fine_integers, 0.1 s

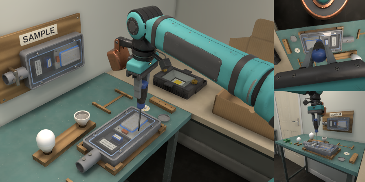R 396 51 236, 0 -1 -100, -48 88 -1, 31. Camera -264 468 751, 71 -43 -55, -49 -87 5
39584,5122,23557,7704,-30434,95,3128

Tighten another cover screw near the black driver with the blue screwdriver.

38763,7137,23668,16380,-26769,-36,2185
